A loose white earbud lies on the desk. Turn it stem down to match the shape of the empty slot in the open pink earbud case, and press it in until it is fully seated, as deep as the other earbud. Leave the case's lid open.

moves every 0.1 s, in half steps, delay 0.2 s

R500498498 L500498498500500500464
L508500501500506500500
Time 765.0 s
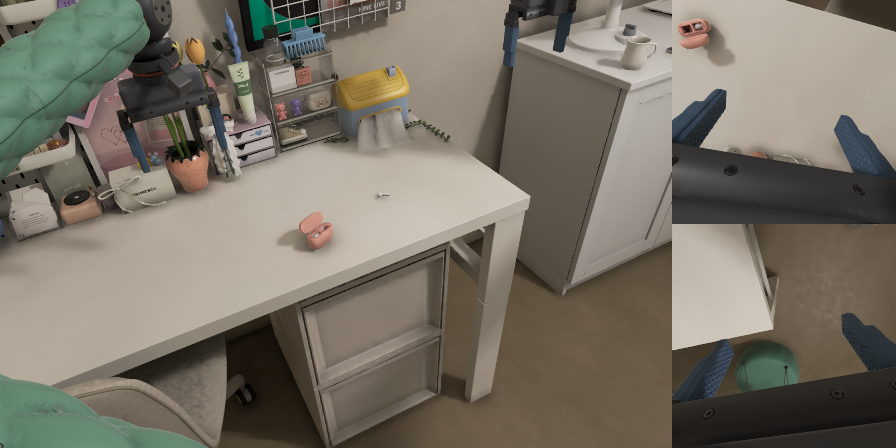C538 R586588479500600500591500542110e699549423 L432588411500600500409500458110e404549288

L519506509500514500460
L539518521500528500460
L556528530500542500462
L576540542500556500500e520516571
R502496498 L592548553500570500500e526516582
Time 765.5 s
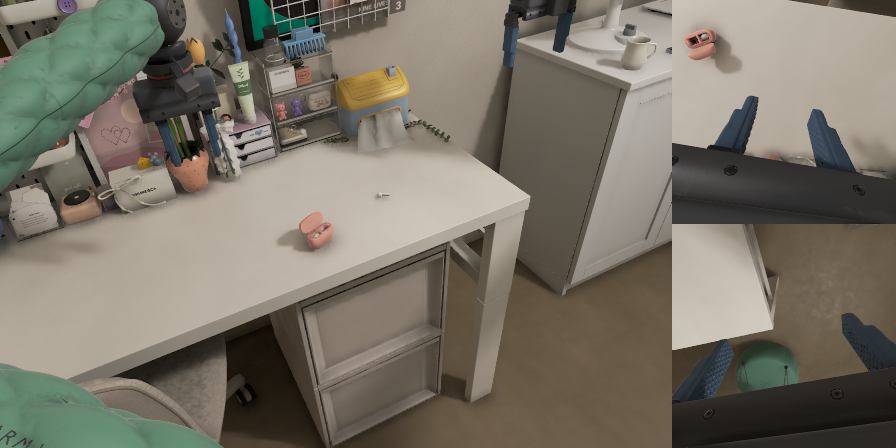C538 R586588479500600500591500541110e699549423 L437591414500600500404500472041e405550291

L603554559502578500500e532522593
L611558560502584500500e537528600
L611558560500584500500e543532603
L607558560500582500500e547532602
R499498496 L607560562500582498500e553536603
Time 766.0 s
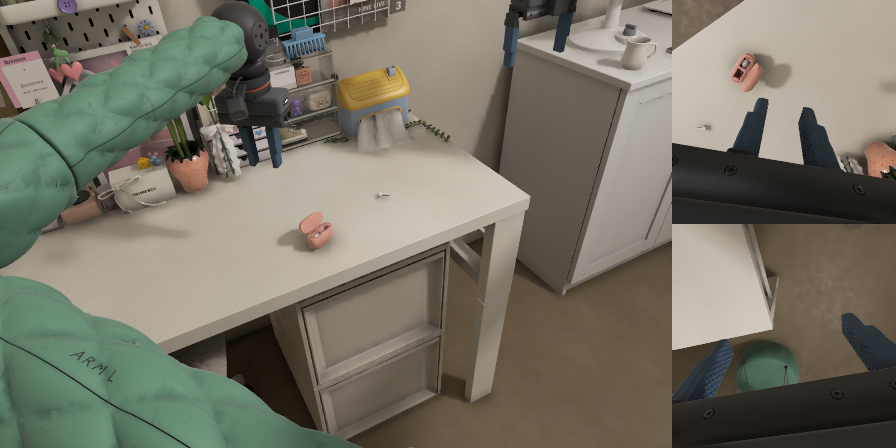C538 R586588479500600500591500542110e699549423 L461605428500600500407500536032e411554309

L609558562500584498500e557540602
R498496498 L605556559502582500500e562538598
L605556559502582500500e566536595
L600556556502576498500e569538592
L594554553500570498500
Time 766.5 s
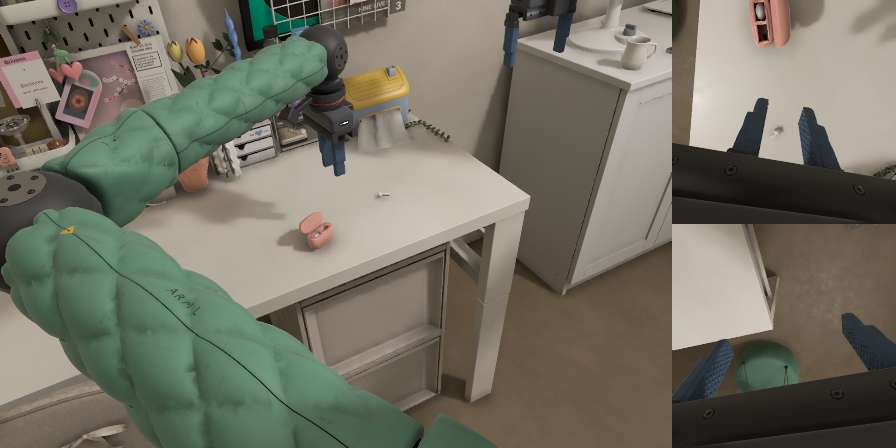C538 R586588479500600500591500542110e699549423 L489620445500600500455500589032e424561333

L577550544500558500500
L565542536502548500500
L550538527502536500500
L533530518502522498500
L519526509500512498500e526518525
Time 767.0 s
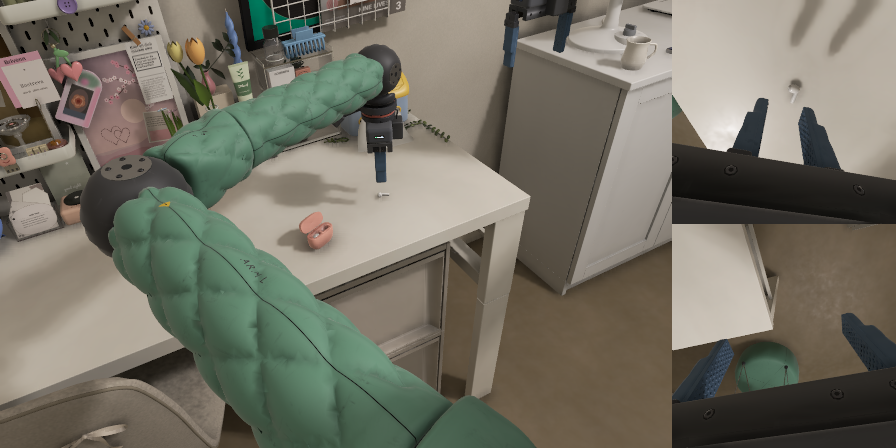C538 R586588479500600500591500542110e699549423 L510634457500600499508501600032e439569351

L508518503e516518515
L502508498502502500500e510512510
L501506496e510512510
Re489510506 Le508514510
L498496500
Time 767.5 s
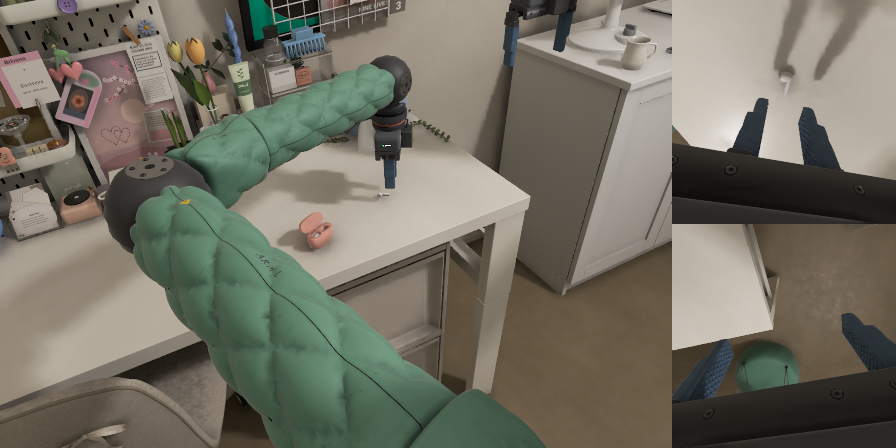C538 R586588479500600500591500541110e699548423 L514640459500600500516500599032e443572355

hold
hold
hold
hold
hold
L499494496
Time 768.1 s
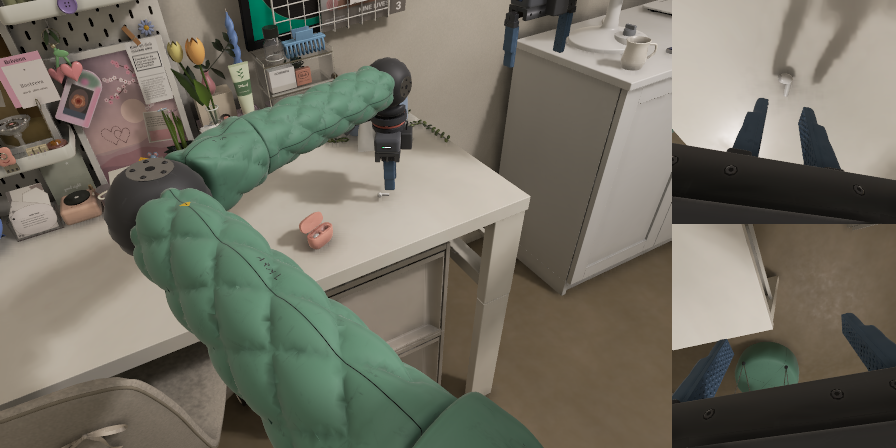C538 R586588479500600500591500542110e699549423 L514640459500600500516500599032e442573355

hold
L499494496
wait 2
L498506500500500500493
L494516501500500500486
L492528501
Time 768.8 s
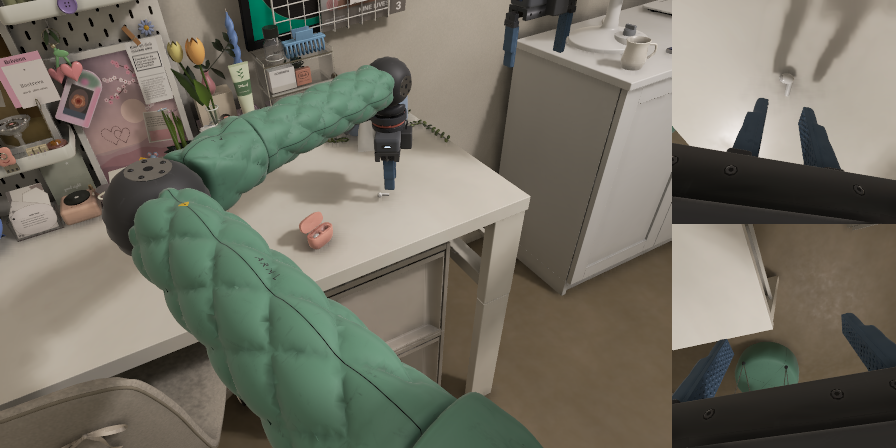C538 R586588479500600500591500542110e699549423 L514640459500600500516500599032e442572354

L494532501500498500500
L496530499
L498520498
L498508498
hold
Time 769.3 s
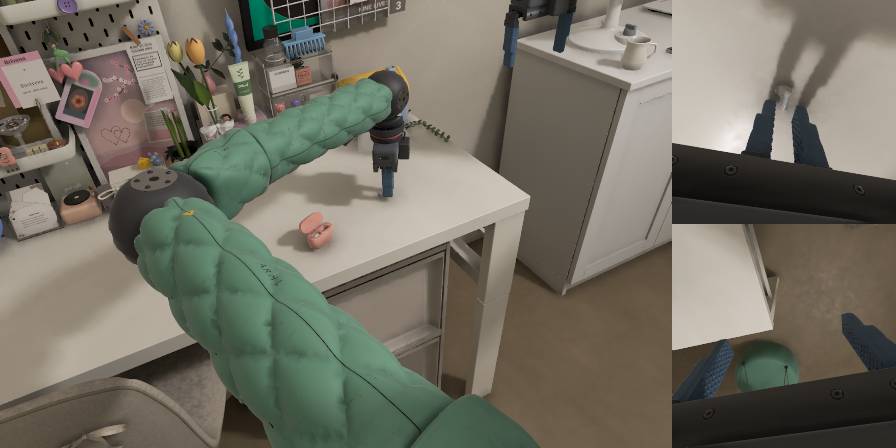C538 R586588479500600500591500542110e699549423 L513647460500600500515500599018e442576355

hold
L498496498500500500482
hold
hold
hold
hold
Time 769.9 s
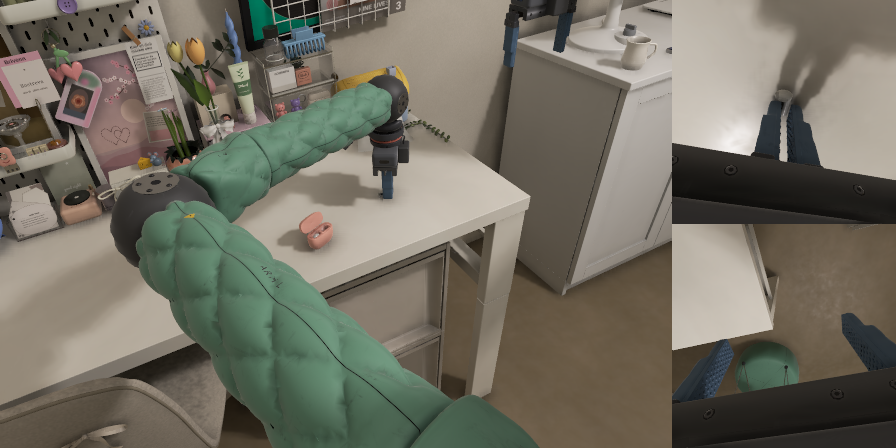C538 R586588479500600500591500542110e699549423 L513648460500600500515500599005e442577355

hold
R493498493498502500473 L500490498500502502500
R486498489494506501460 L499482496502504502500
R477502484488512500460 L496470491503514507500e507480505
R467504478484516499460e458506519 L489458484506524513500e500468502
R456506472480520500460 L484448475508540522500e495460493
R449502468478522500472 L478448466513550527500e485458483
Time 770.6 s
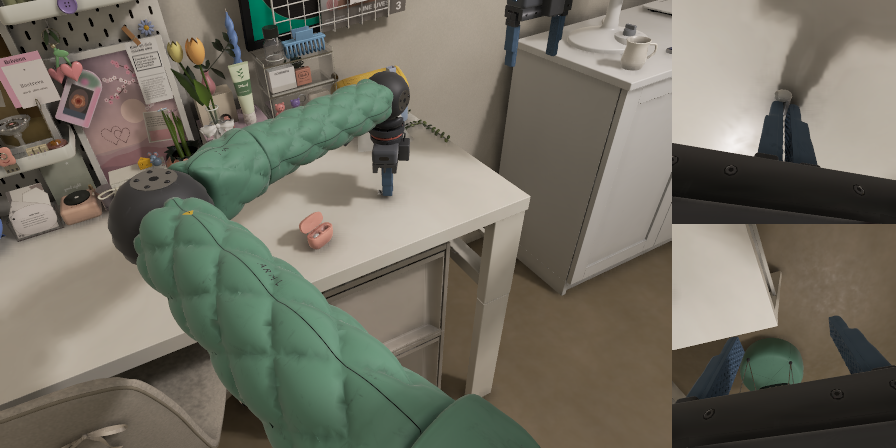C538 R584589478500600496593502538076e696549424 L512646459498600501519500598004e442575355

R440510461478522500500 L472460454517556529500e468460464
R428512457480520500500 L463466445521560530500e453464447
R415516450484516501500 L457478435525562529500e439476430
R403518442487512502500 L452488428528564527500e430484414
R394518436491510503500 L452492428528564523500
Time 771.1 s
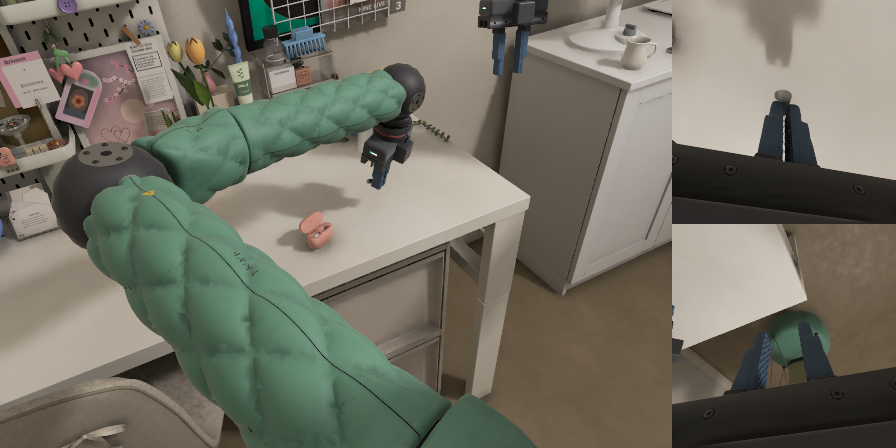C538 R570592470497597477598507519030e686550429 L506635450479596519559497580004e434562346

R386522431494508501500e408512524 L452492428531564520500
R382522430496506501500e405510522 L452494428534562516500
R381522428496504501500e397512520 L450494426536562513500
R384522431493504503500e400516517 L452494426535562506500
R386522433493506503500e396518514 L454492429536562500500
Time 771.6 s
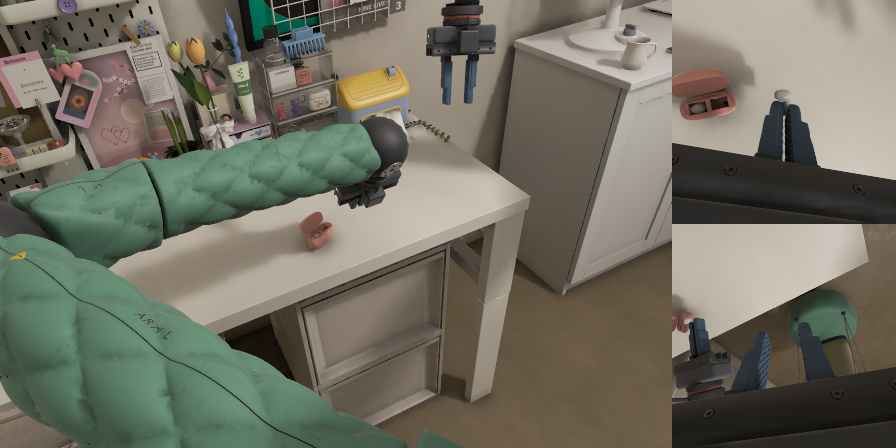C538 R542597454494595470599509510030e667551434 L494633432482581556594497535004e414560317

R388522435496506501500e395518510 L457494433535558498500
R388522433496506501500e389520507 L460492438535554500500
R384524431493506503500e386520502 L466494449529546499500
R384524431493506503500e385524498 L474496461522536500500
R392524434495506503500e389524494 L487496479513520498500
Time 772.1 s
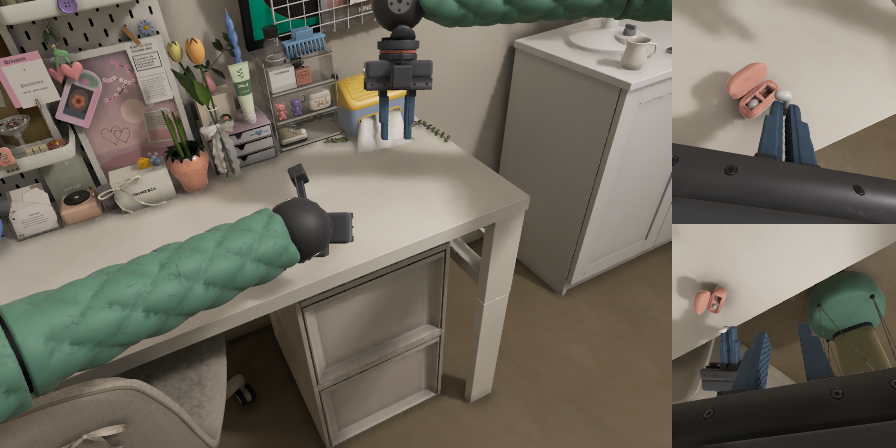C538 R513604437492594466599510505030e642553437 L482632415516559579598498482004e398570274

R399528437495506503500e396528492 L496496491504510499500
R417534442493508503500e414532491
R438540448491508504500e432542494
R461542458491508504500e462542497
R479542468491508504500
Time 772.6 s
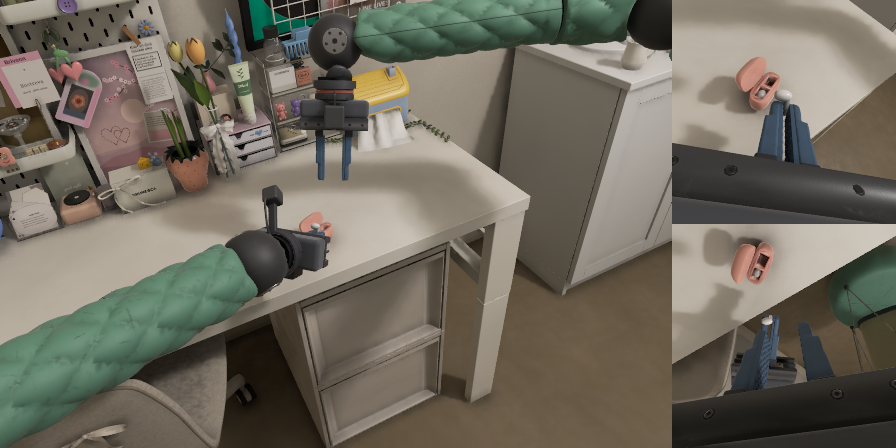C538 R485612421489591461599512499030e618557435 L478631409531550581593500465004e397570262

R493530481493508503500 L502498498
R496522487 L502498498502500500500
R499508494498502502500
hold
hold
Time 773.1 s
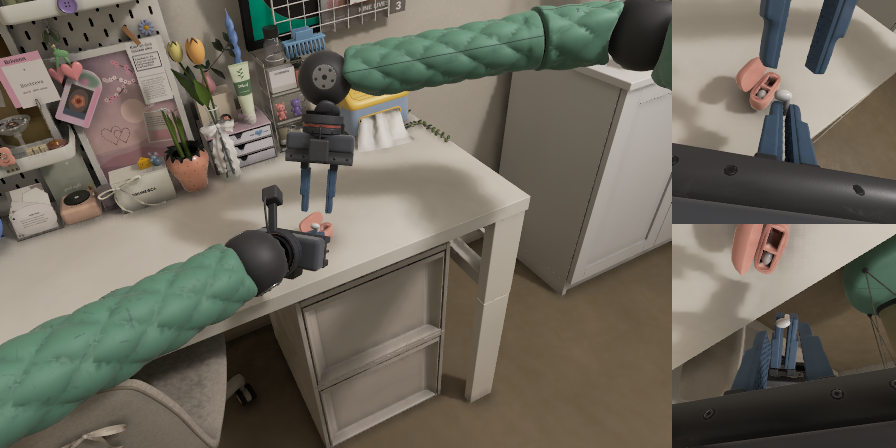C538 R479621414484588456599514492030e614564435 L478631409531550581594500465004e397570261

hold
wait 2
R505494497 L506498499
hold
hold
R504496499 L502496500
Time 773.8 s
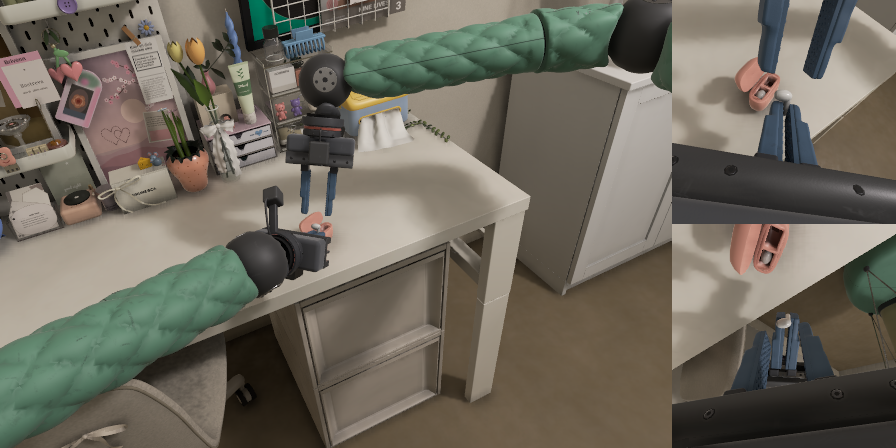C538 R479621413484588456599514491030e614565435 L479632409531550581594500465004e397571262

hold
R502496500500500500497
R502500498500502500500
R501504496500506498500
R501512494499510496500
R501516494499512494497
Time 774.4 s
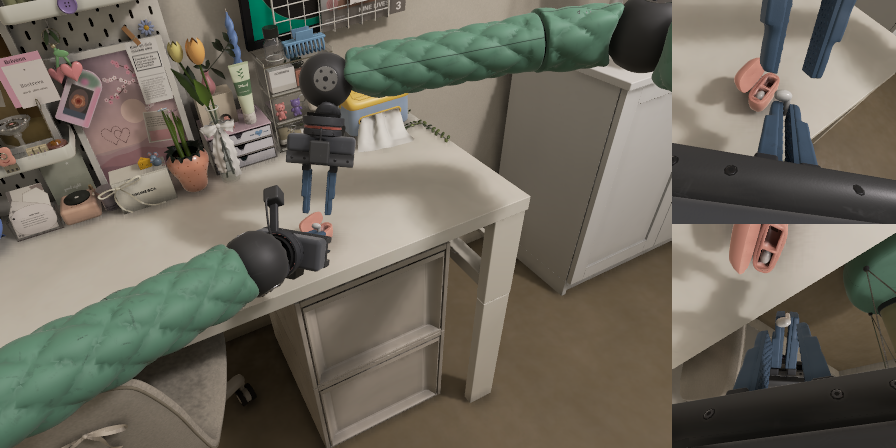C538 R479621413484588456599514491027e615565435 L479631410531550581594500465004e397571262

R501520494499510494500
R499516492501508496500
R499512492500504498500
R499508494
R501504496
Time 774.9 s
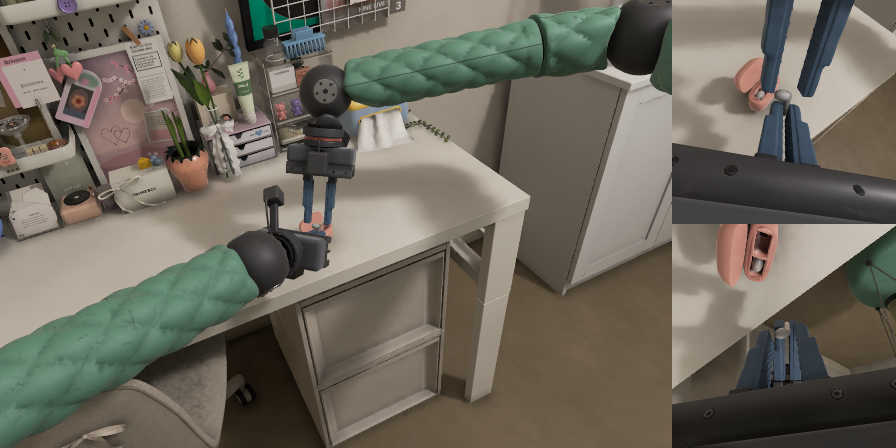C538 R478626412484589457598509483024e614565435 L479631410531550581594500465004e397571262

hold
hold
R502498500500500500490
hold
R502498498
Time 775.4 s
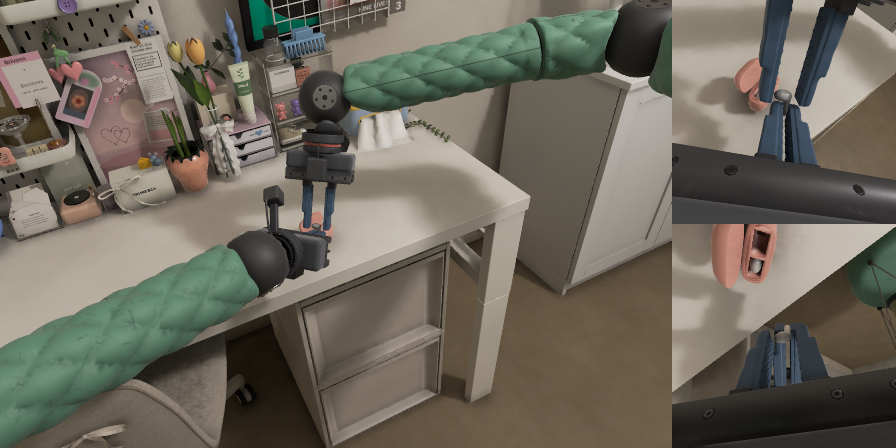C538 R478628411484589457598509482024e613566435 L479631410531550581594500465004e397571262

hold
hold
R504496499500500500497
hold
hold
L502498498500500502513
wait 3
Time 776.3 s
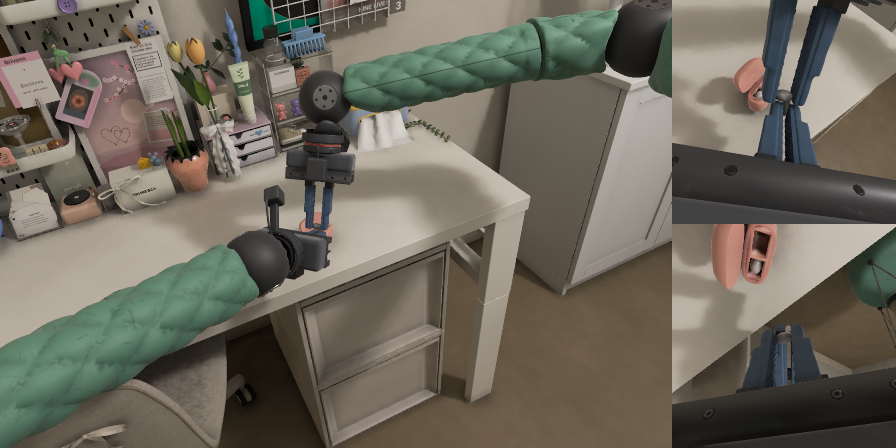C538 R478628411484589457598509482016e613566435 L479631409531550581593500464004e397571262

L502496500500498500496
L501494496
R502494500 L500492490500500500504
R502492500 L496486479
R504490503 L490480468
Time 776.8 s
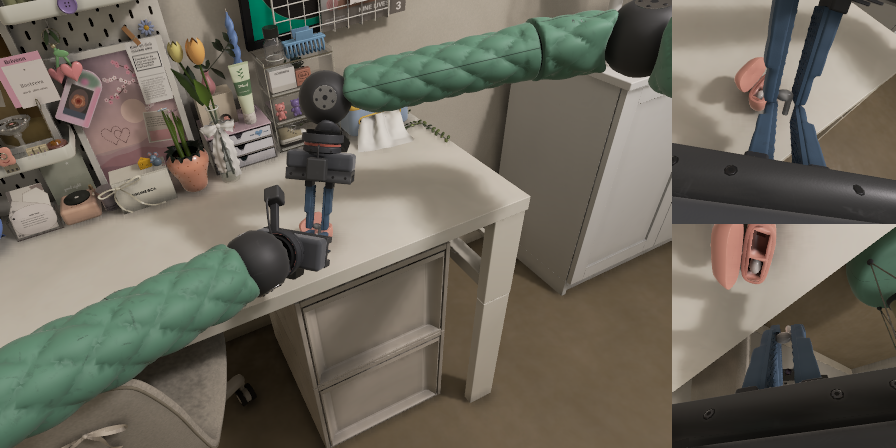C538 R478628411484589457598509482016e613566435 L479631409530550581594500465013e397571262

R505490507504492501500e480500496 L481478458504500499500
R504492511510480500500e473492493 L474482453509500496500
R503494517518460499500e455488488 L467490447515500495500
R504500525529442499500e446486484 L461494446519500493500
R504500533535430500500e446480482 L463496455518500493500
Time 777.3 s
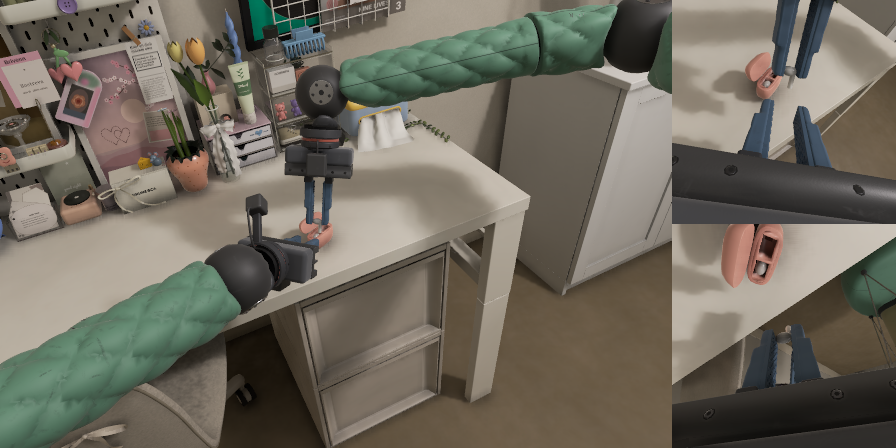C538 R478626413488591459599509492016e612564435 L474627400531546583594500465021e397570249

R506502534536424502500e454478484 L475496467513500494500
R508500536535426506500e472482489 L491498482509500497500
R508504536535428510500e485488493 L499498494
R505504531528440511500e494494497
R504506525521456508500 L502496500
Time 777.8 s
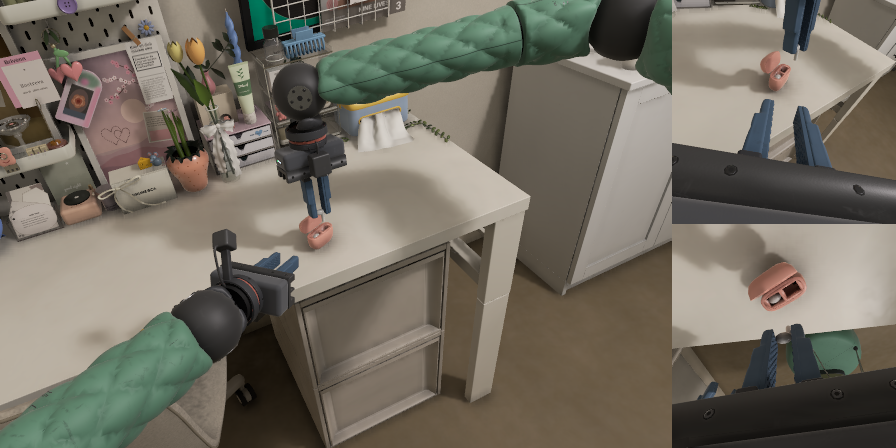C538 R479627421503599486584505554016e604557432 L467627391533534588594500465021e398578232

R503504517511474504500
R503506509
R503502505502498502500 L502498498
hold
R502496498 L502496498
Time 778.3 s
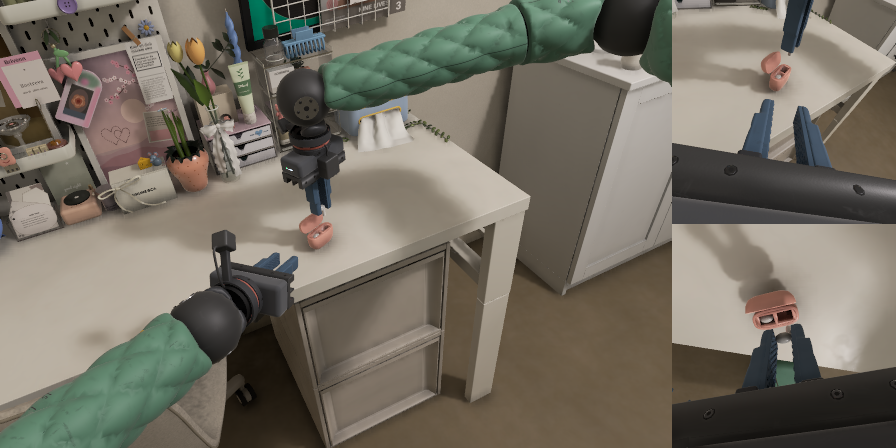C538 R479630426500600500566500575016e605556432 L466627391533534588594500465021e398579231

hold
hold
hold
R502502500500498500500
R502508500500496500500
R502516500500494500500
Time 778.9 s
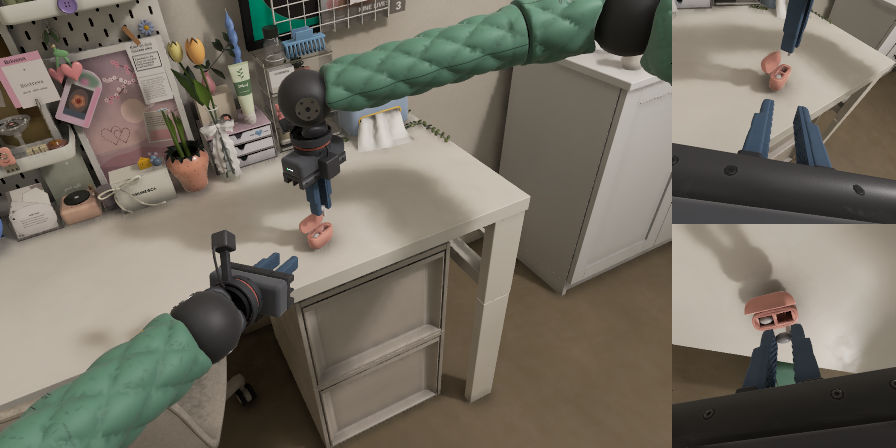C538 R480630427500600500566500575016e605556432 L466627391533534588594500465021e398579231

R502520500502494500500
R504520501
R504516499
R502510498
R502504498
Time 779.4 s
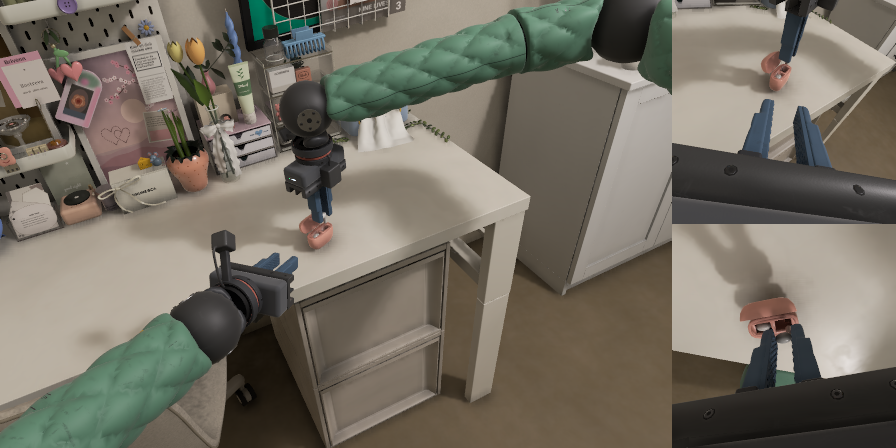C538 R480635427500600501563500578016e605559432 L466627391533534588594500465021e398579231

R502500500
hold
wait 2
R500498498500498500500
R500500498
R502504498
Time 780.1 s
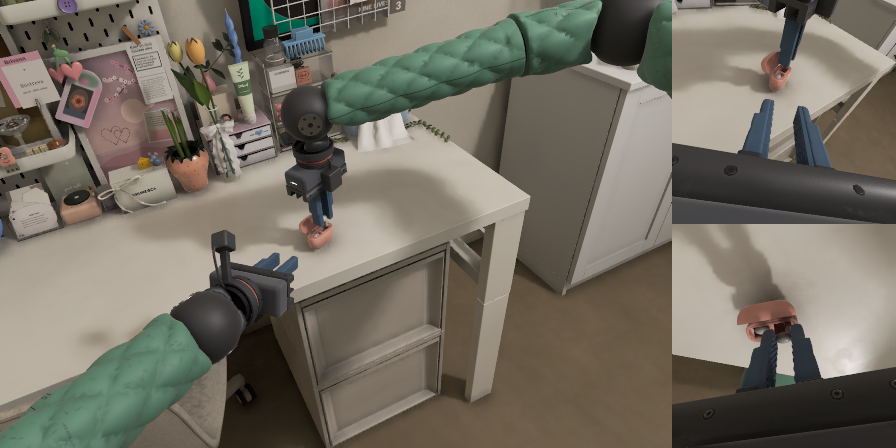C538 R480636427500600501563500578016e605560433 L466627391533534588594500465021e398579231

R502508498500500498500
R502508498e485506495
R500508498
R502506500
R502506498
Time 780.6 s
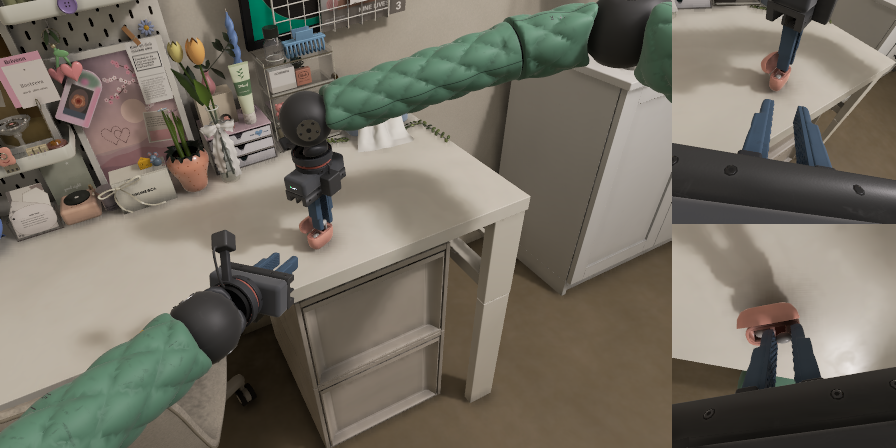C538 R479638427501600501562499578016e604560432 L466627391533534588594500465021e398579231

R504504499
hold
hold
hold
R502498500500500500505
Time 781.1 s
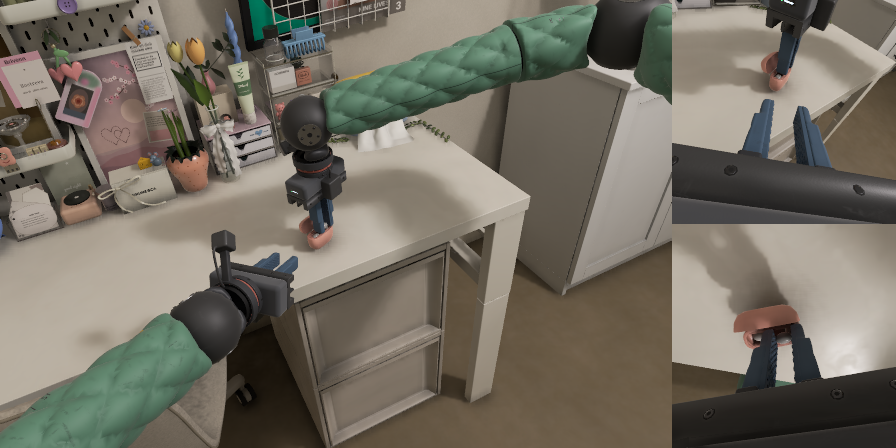C538 R479640427501600501562499578016e604561432 L466627391533534588594500465021e398579231

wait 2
R502496498
hold
R502488498
R502482500500500502500
R504476503500502512500
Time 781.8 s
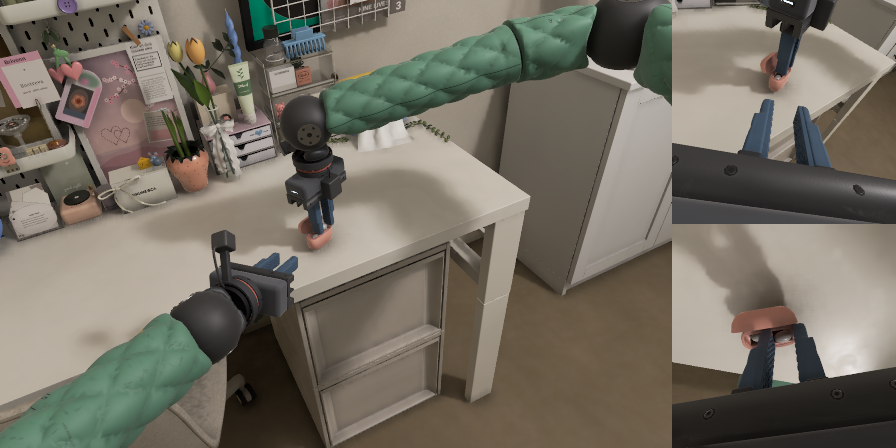C538 R479640427501600501562499578021e604561432 L466627391533534588594500465021e398579231

R505478505500504522500
R506484509499508538500
R508492514497510550500e593540525
R509500516498512557500
R508500514498512555500
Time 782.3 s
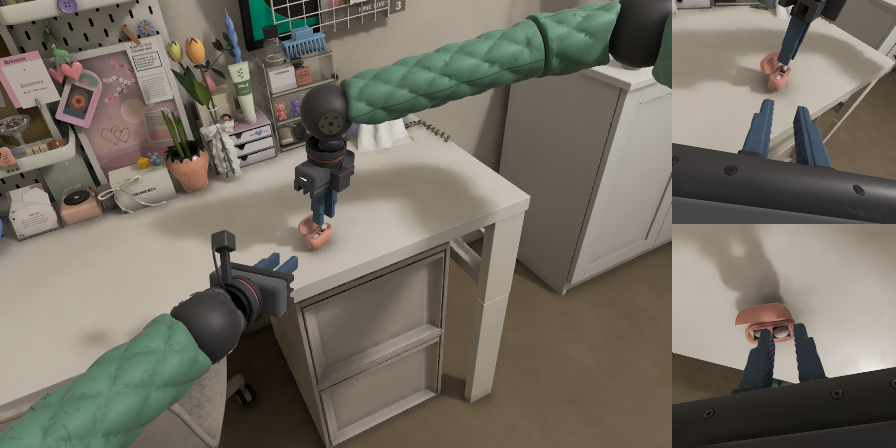C538 R480636428481598501564512576021e613562435 L466627391533534588594500465021e398579231

R505502507497508538500
R503502505498504522500
R500500500
hold
L502496498
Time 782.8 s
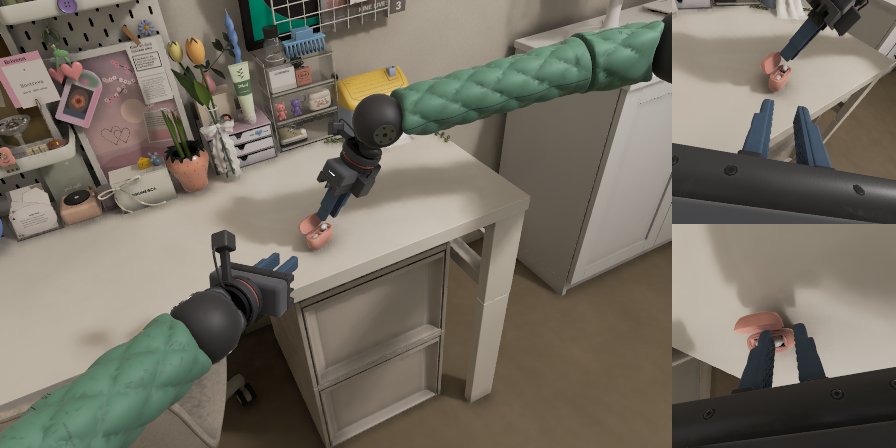C538 R481637431450587502561534571021e633572439 L466627391533534588594500465021e398579231

hold
hold
R502500498500502500500
R503504496 L502498500
R501508496500502500500
R502510498
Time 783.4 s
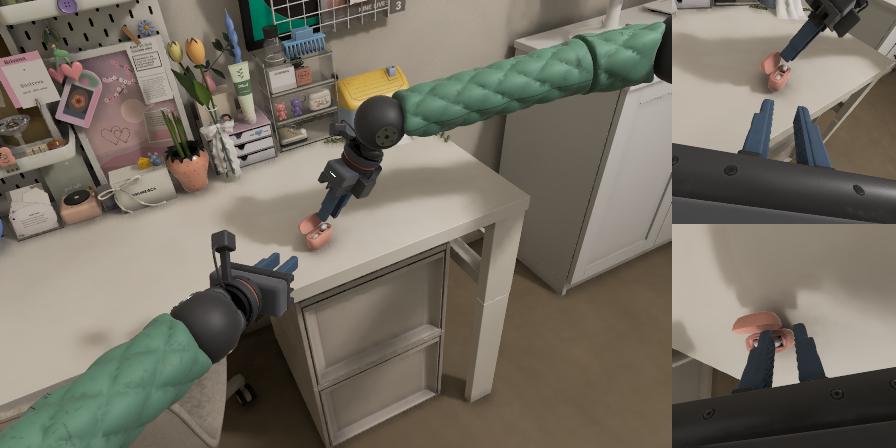C538 R481638431450587502562534571021e634573439 L466627391533534588594500465021e398578231

R502510498 L502496498
R502510498
R502514498500502500500
R502516498
R502516500
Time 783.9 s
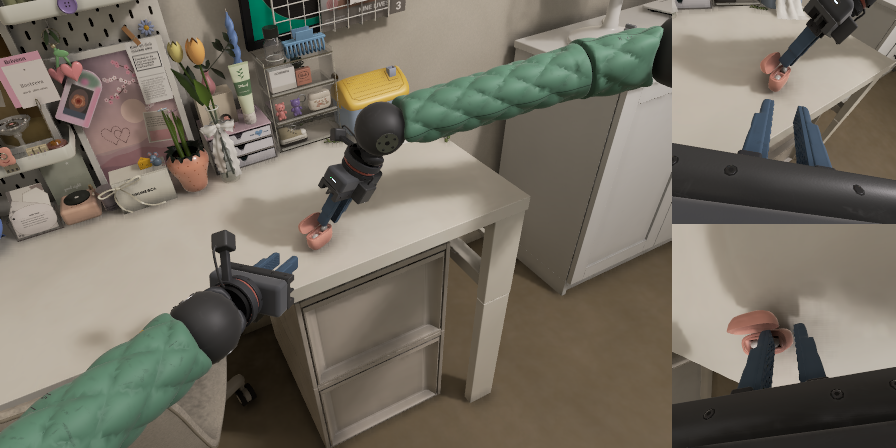C538 R481640431450586502562534570021e634574439 L466627391533534588594500465021e398578231

R502512500
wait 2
R502500498
R502492498e488498500
R502480498e492490499
R502466498500500498514e490482498
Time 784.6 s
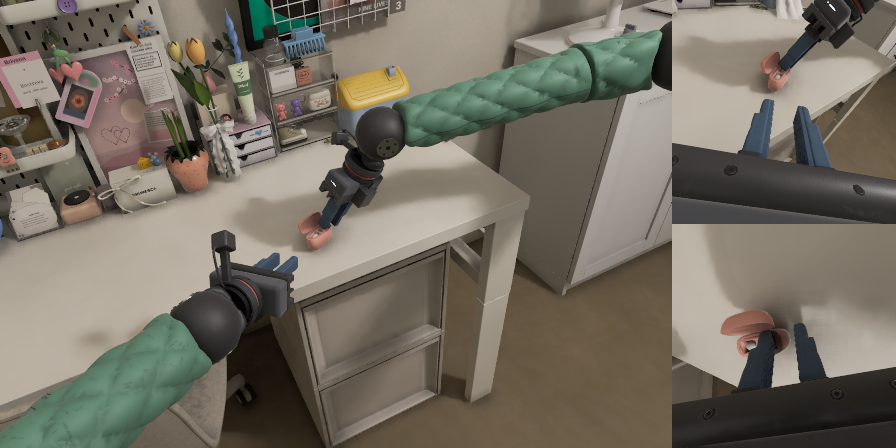C538 R481642431449586503563535570021e634576439 L466627391533534588594500465021e398579231

R504458491500498486500
R501444484501496472529
R501438472499492451500
R504434466499490437500e375418472
R504438466499492439500e380424466
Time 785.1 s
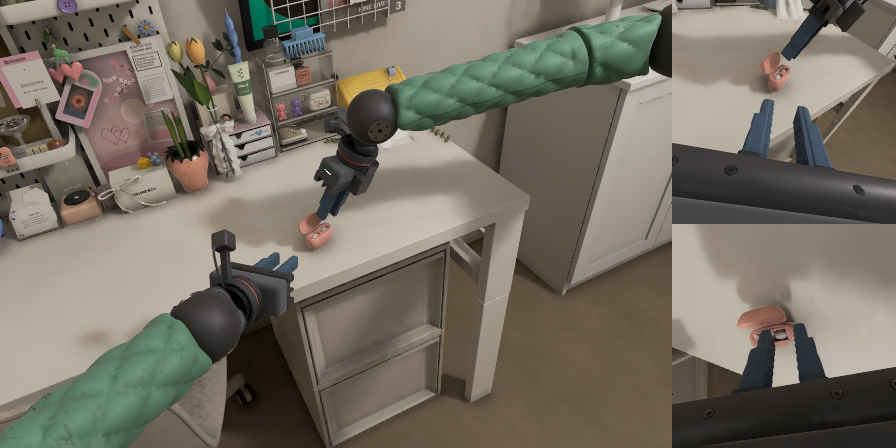C538 R481634429458591502565528570021e629568438 L466627391533534588594500465021e398579230

R505452474500494453500
R506476487501496474500
R505488497
hold
L504496499
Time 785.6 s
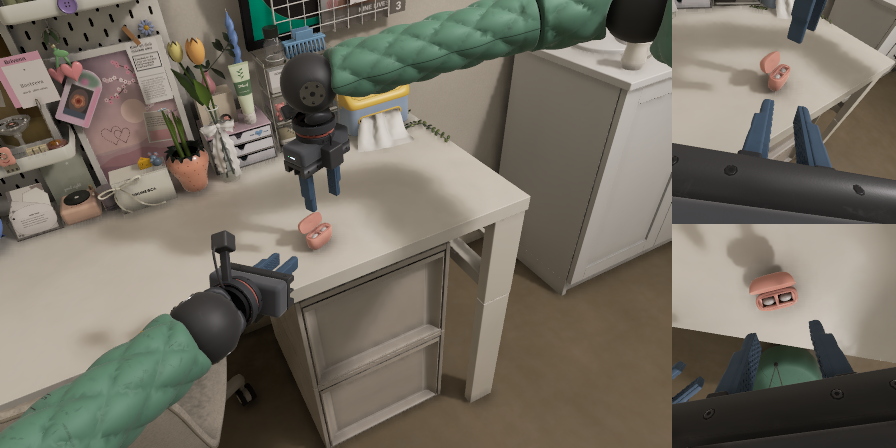C538 R481622423499600500567500575050e608551432 L466627391533534588594500465021e398578231

hold
hold
R502498498 L502498500
hold
hold
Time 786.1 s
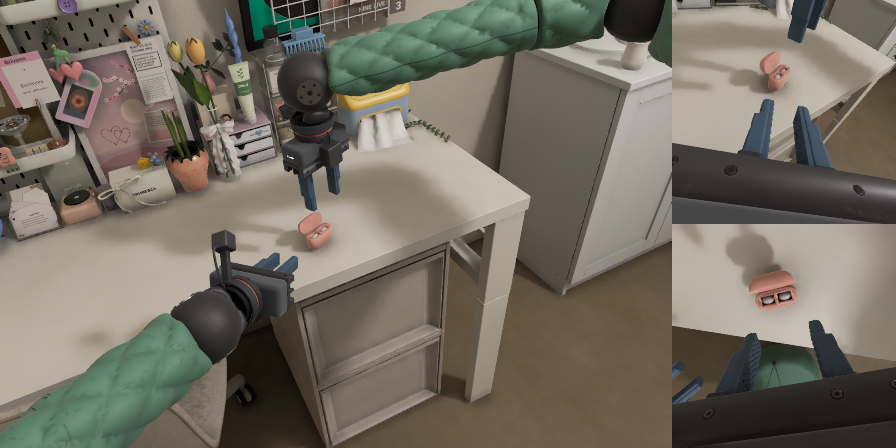C538 R481622423500600500566500575050e607551432 L466627391533534588594500465021e398578231

L502496498
hold
hold
hold
hold
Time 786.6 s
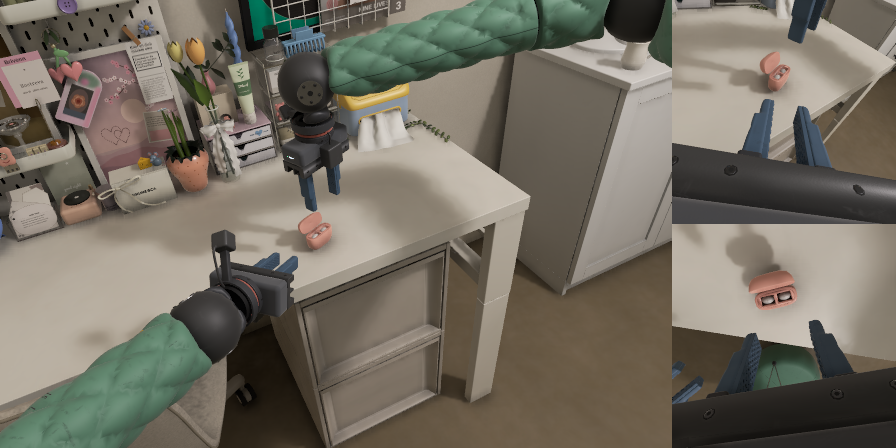C538 R481622423500600500567500575050e607551432 L466627391533534588594500465021e398578231

hold
hold
hold
hold
hold
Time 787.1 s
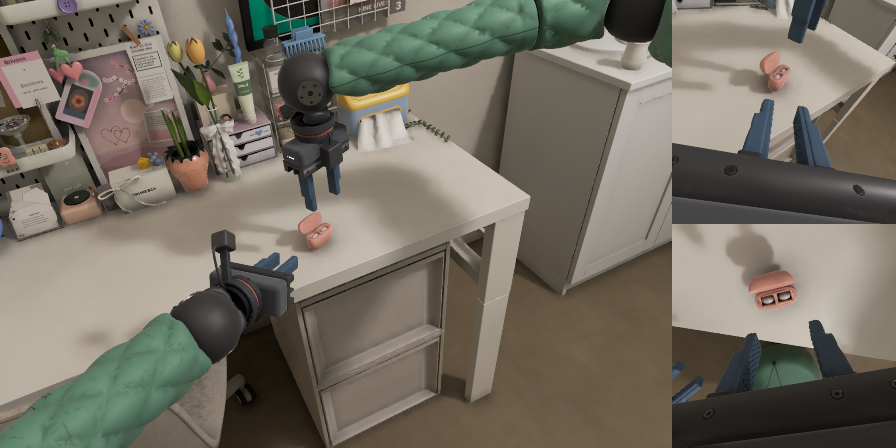C538 R481622423500600500567500575050e607551432 L466627391533534588594500465021e398578231

done
